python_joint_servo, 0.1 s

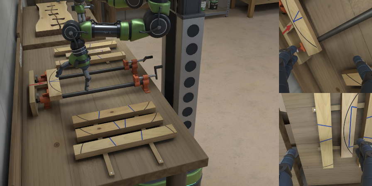R joints 39 -11 109 -32 -73 -126, 321 -483 168, 0 0 -100, 0 100 0, 126, tips 0 -75 146, 12 74 147, -12 74 147. L joints -10 -3 98 -7 -109 -25, 464 139 141, 34 -23 -91, -75 51 -41, 122, tips 0 70 145, 12 -69 147, -12 -69 147. Torso joints 816. Base. Camera 545 1368 799, -26 -81 -52, -95 31 -2
right.servo_j([0.675, -0.200, 1.907, -0.550, -1.273, -2.198])
right.gripper.move(0.126)
right.move_thumb(0.000, -0.075, 0.146)
right.move_index(0.012, 0.074, 0.147)
right.move_middle(-0.012, 0.074, 0.147)
left.servo_j([-0.182, -0.045, 1.704, -0.115, -1.905, -0.436])
left.gripper.move(0.122)
left.move_thumb(0.000, 0.070, 0.145)
left.move_index(0.012, -0.069, 0.147)
left.move_middle(-0.012, -0.069, 0.147)
torso.move(0.816)
base.move(0.000, 0.000, 0.000)

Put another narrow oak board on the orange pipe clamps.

right.servo_j([0.674, -0.199, 1.906, -0.551, -1.273, -2.197])
left.servo_j([-0.039, -0.127, 1.789, -0.204, -1.864, -0.794])
left.move_thumb(0.000, 0.070, 0.146)
left.move_index(0.012, -0.068, 0.147)
left.move_middle(-0.012, -0.068, 0.147)
